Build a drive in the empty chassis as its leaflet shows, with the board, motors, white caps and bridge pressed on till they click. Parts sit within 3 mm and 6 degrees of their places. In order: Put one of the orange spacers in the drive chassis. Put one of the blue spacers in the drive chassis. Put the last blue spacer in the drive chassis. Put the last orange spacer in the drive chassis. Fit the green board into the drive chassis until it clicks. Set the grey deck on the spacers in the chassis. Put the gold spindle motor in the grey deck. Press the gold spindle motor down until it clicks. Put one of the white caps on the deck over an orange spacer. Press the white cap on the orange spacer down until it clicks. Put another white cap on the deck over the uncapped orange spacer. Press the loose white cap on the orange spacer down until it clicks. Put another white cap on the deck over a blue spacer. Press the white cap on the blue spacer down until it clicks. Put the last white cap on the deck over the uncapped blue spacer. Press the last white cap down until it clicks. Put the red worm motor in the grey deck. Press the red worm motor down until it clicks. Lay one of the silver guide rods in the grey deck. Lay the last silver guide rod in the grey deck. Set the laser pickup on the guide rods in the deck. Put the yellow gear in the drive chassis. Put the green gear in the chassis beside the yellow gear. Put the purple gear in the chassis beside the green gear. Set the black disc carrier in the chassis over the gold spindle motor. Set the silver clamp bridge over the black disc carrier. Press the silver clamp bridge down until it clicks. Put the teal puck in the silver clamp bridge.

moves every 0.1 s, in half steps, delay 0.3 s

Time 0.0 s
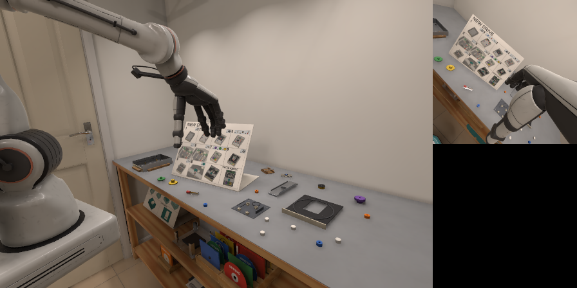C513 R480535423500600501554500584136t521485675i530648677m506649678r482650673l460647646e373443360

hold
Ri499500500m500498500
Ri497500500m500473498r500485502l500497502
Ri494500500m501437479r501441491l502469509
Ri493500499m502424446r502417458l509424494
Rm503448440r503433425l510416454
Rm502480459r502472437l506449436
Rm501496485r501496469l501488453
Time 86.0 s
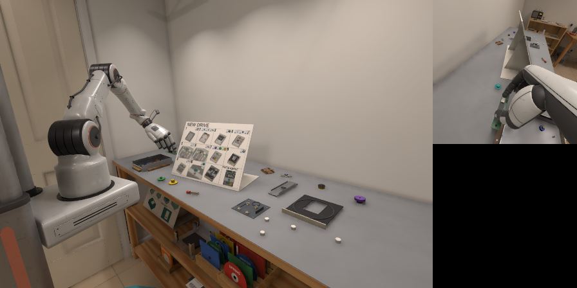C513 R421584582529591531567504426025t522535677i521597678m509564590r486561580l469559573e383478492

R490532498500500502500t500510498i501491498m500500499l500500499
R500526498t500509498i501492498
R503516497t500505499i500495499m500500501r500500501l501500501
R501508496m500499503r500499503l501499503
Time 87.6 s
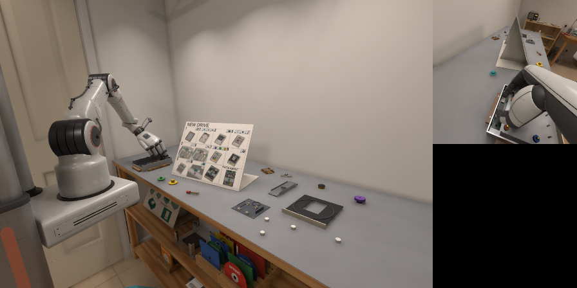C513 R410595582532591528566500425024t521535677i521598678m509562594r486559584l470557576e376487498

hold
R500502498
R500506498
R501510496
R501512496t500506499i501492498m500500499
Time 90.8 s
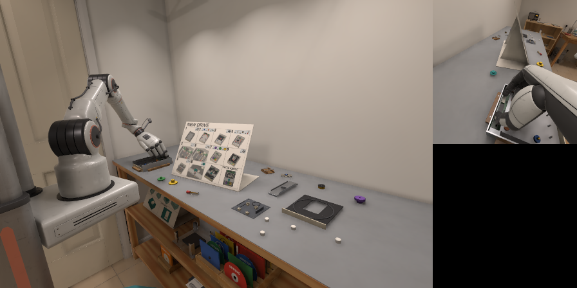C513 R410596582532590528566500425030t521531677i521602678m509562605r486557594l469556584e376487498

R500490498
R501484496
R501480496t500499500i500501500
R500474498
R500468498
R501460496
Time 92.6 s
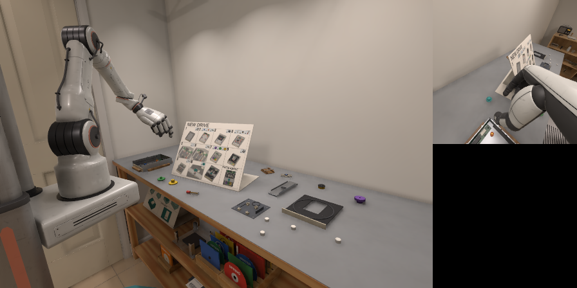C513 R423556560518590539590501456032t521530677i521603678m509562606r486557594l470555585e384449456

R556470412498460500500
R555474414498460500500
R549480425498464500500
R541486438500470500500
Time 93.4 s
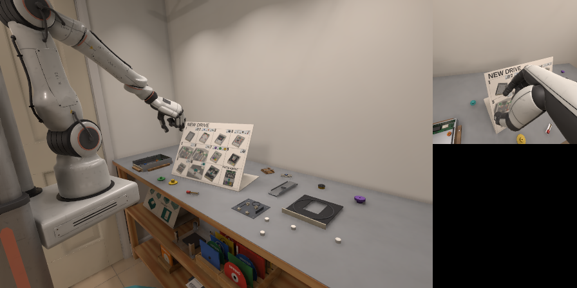C513 R443544527492591541599503514032t521530677i521603678m509562606r486557594l470555585e380442406

R518496476499488498500
R518496477500488500500
R517498479500490500500
R515498479500490500500
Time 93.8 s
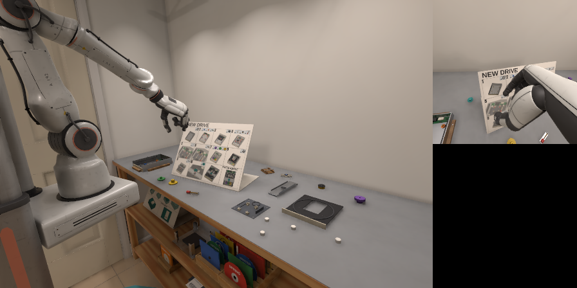C513 R448543520487591540597503526032t521530677i521603678m509562606r486557594l470555585e374444402

R515498479498490500500
R515498479498490500500
R515498479500490500500
R516498477500488500500
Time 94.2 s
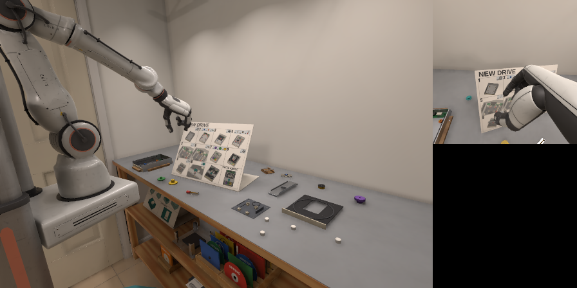C513 R451542515484591539594502534032t521530677i521603678m509562606r486557594l470555585e371444403

R518498476500488500500
R520498476500486500500
R521498472498484500500
R524498469498484500500
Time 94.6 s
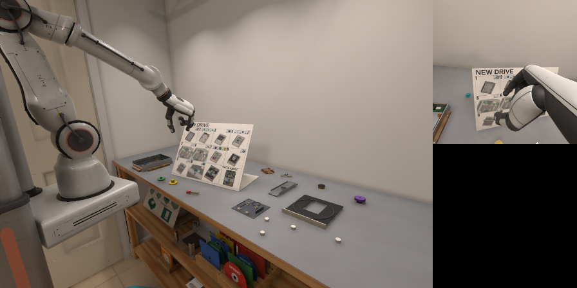C513 R454542511481591537591503541032t521530677i521603678m509562606r486557594l470555585e369444405

R527500465500482500500
R530500462500478500500
R535500457499476498500
R538502451498472500500
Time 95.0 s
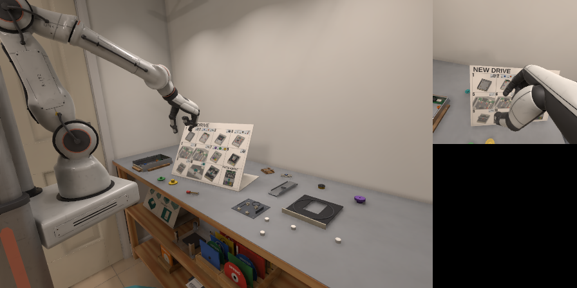C513 R458541506477591535586502550032t521530677i521603678m509562606r486557594l470555585e369443409

R544504445500468500500
R552506436500464500500
R560510428498460500500
R568514420496454501500
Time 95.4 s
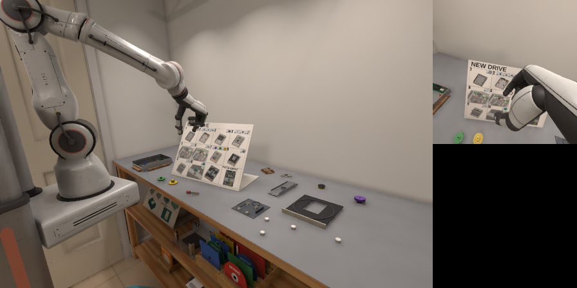C513 R465541496472591530575502566032t521530677i521603678m509562606r486557594l470555585e375442416

R571520416498450501500
R574524413498448500500
R576528413498448500500
R576532415496448501500
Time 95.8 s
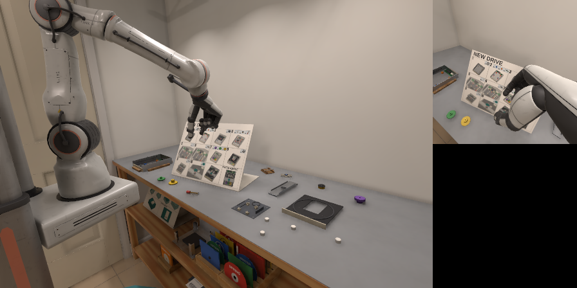C513 R478543481465592520553501585032t521530677i521603678m509562606r486557594l470555585e395442422

R575540417496448501500
R573546419496448499500
R572554420496450499500
R567558425496452499500
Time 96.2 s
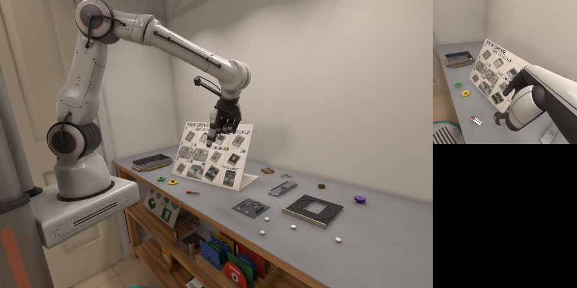C513 R494548462461592506517500599032t521530677i521603678m509562606r486557594l470555585e424450421

R564568431496454499500
R560576436496458499500
R555590443496462499500
R544598451496468499500
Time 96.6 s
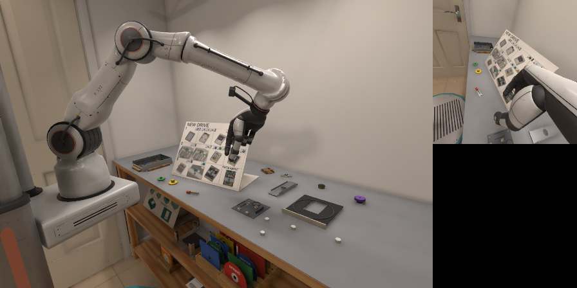C513 R511559444463593492481501598032t521530677i521603678m509562606r486557594l470555585e449467419

R531596466497476497500
R520588478497484497500
R509566490497490497500
R503548495
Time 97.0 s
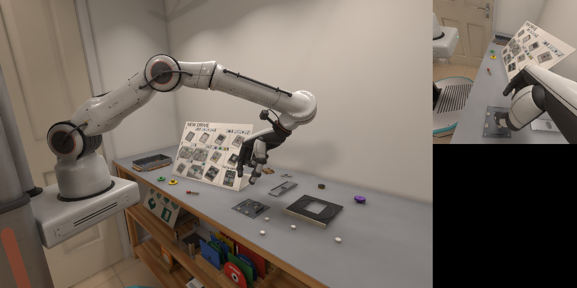C513 R523577431466593483455501589032t521530677i521603678m509562606r486557594l470555585e465489418

R500528498
hold
hold
hold
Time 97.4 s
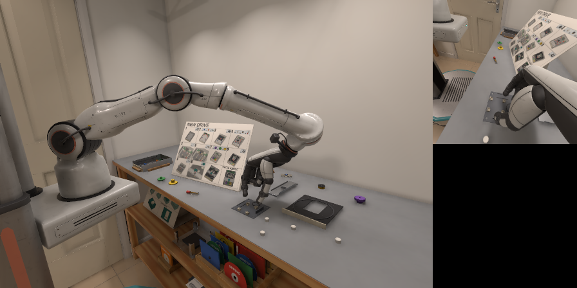C513 R526593428468593479449502586032t521530677i521603678m509562606r486557594l470555585e470501418

hold
R498498501
R495498503
hold
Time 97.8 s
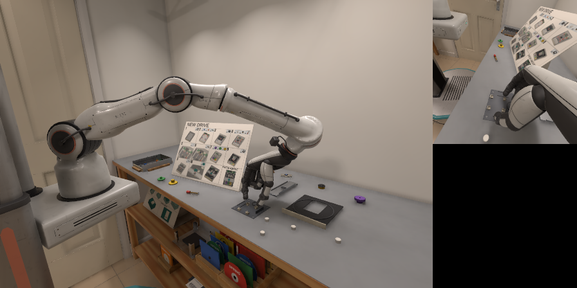C513 R526594428469593479448502586032t521530677i521603678m509562606r486557594l470555585e470501418

hold
R498500500
R498506500
R498510500
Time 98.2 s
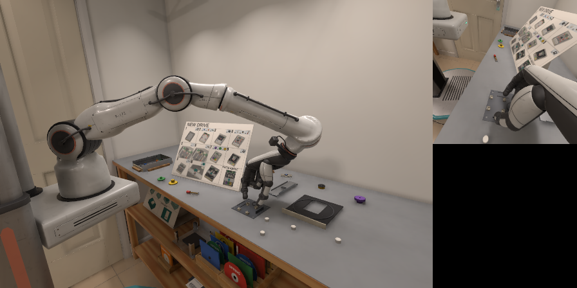C513 R526594428469593479448503586032t521530677i521603678m509562606r486557594l470555585e470501418

R496512499
R496510499
R498508500
R498506500
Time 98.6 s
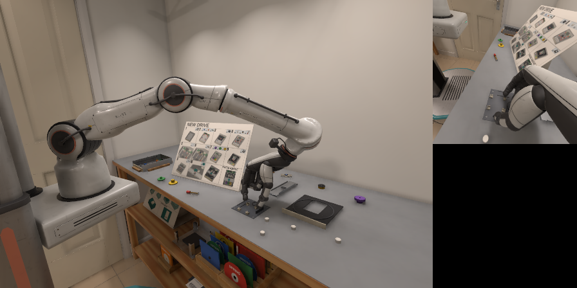C513 R526596428469593479448502586032t521530677i521603678m509562606r486557594l470555585e470502418

hold
hold
Rt500503500i500497500
Rt500505500i500495500
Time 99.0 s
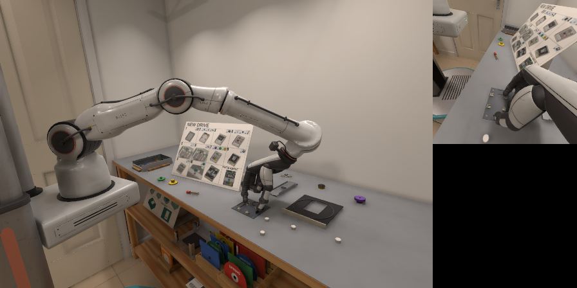C513 R526598428469593479448503586032t521530677i521603678m509562606r486557594l470555585e471503418

Ri500495500
Rt500505500i500495500
Rt500504500i500495500
Rt500504500i500499500
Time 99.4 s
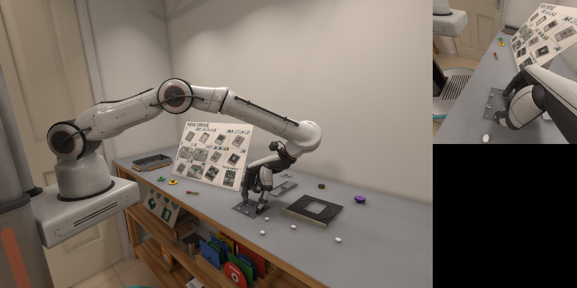C513 R526598428469593479448503586028t521532677i522600678m509562606r486557594l470555585e471503418

R498500500t500504500
Rt500504499i500494499m500500499
Rt500510498i501487497m500500496r500501496l500501497
Rt501516496i502480495m500499495r500500496l501500496
Rt501518496i503480495m500500495r500500496l501501496
Rm500500495r500500496l501501496
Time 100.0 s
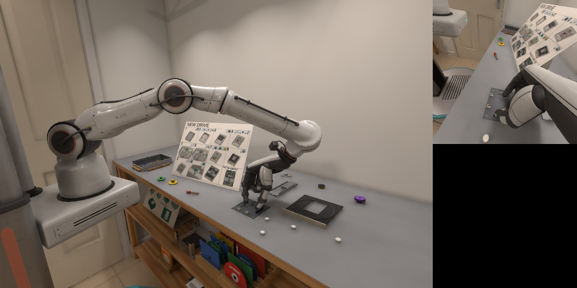C513 R526598428469593479448503586023t522536677i522599679m509562605r486557594l470555585e471502418

Rm500500496r500500496
Ri502481495m500500496r500501496l500501497
Rm500500496r500501496l500501497
R498498500m500500496r500501496l500501497
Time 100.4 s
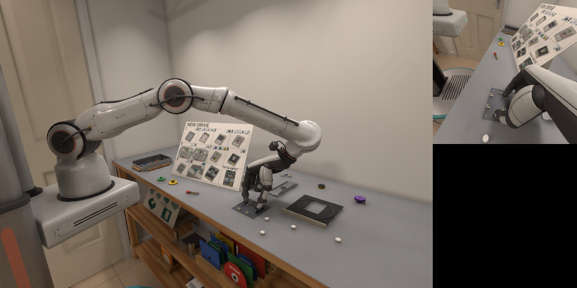C513 R526598428469593479448503586024t523535677i522598678m509562599r486557588l470557580e471503418

R498484500m500500496r500501496l500501497
R496466501t499516496i502483496m500501496l500501497
R495444505500502500500t500514497i502485497r499502498
R491426510500506500500t500508498i501491498m500502498r499502498l500501498
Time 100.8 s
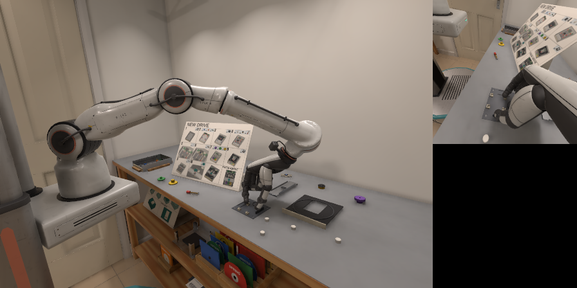C513 R526598428469593479448503586023t523535677i521598678m509562593r486558583l470558575e471503418

R481408520500514500500t500510498i501489498
R467398533500522500500t500512497i501487497r500502499
R456398547500530500500t500514497i502486497l501500500
R447410557500536502500t500516496i502484496
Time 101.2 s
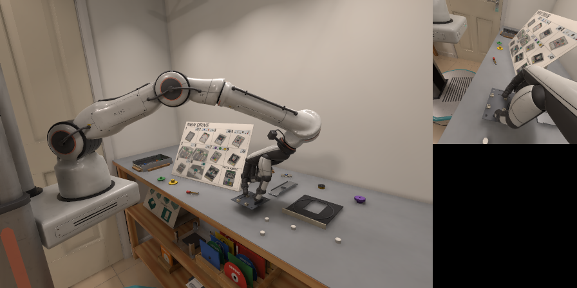C513 R525587429469593479450503587024t522535677i521597678m509563589r486560580l469559572e468496418

R439422566501542502500t501518496i503482496
R434432571502546500500i503481495
R429440574502550500500
R426448577502550500500
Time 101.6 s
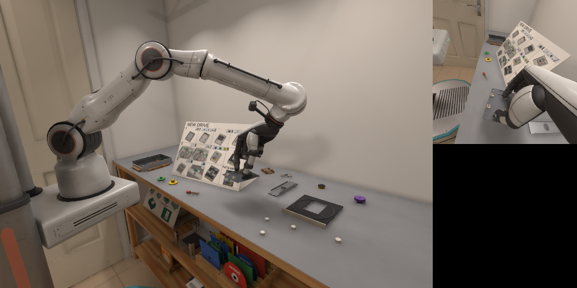C513 R516567439465593485469503595025t522535677i521597678m509564589r486561579l469560572e456475419

R425454581502552500500
R423460581502554499500
R423466581502554499500
R421470582502554499500
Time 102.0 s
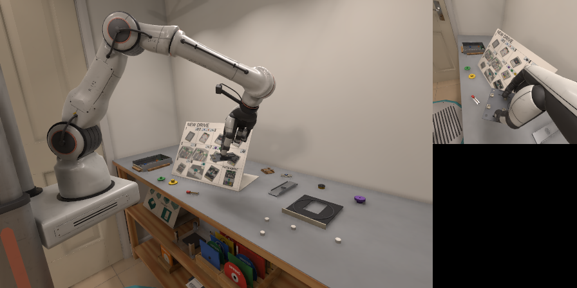C513 R501554455462592498504503600025t522535677i522597678m509564589r486561579l469560572e435456421

R423476581502552499500
R426480577502550499500
R434486569500544498500
R440490562500540498500
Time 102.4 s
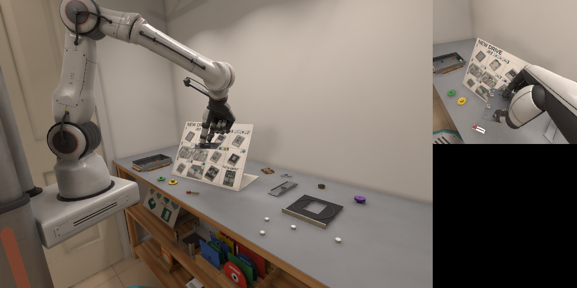C513 R485547473464592513542504591025t522535677i522597678m509564589r486561579l469560572e407444423

R448492555502536500500
R454492549502530500500
R461494542500526498500
R465496537500524498500
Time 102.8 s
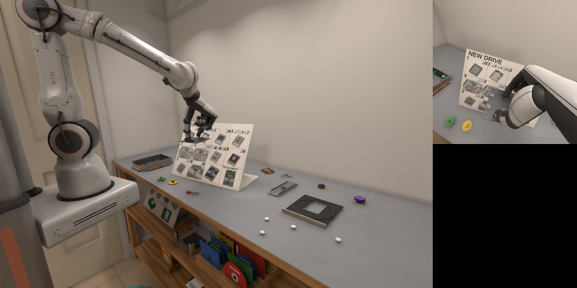C513 R471545489471593524570504571025t522535677i522597678m509564589r486561579l469560572e381441419

R468498531502520500500
R473498528502518500500
R478498526500516500500
R478498524500514500500
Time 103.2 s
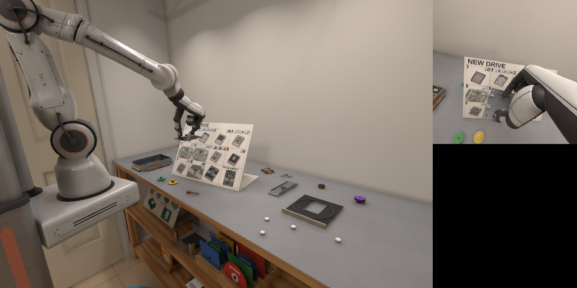C513 R462544498476593530583504555025t522535677i522597678m509564589r486561579l469560572e370443412

R480498522500514500500
R481500520502512500500
R481500518502512500500
R481500518500512500500
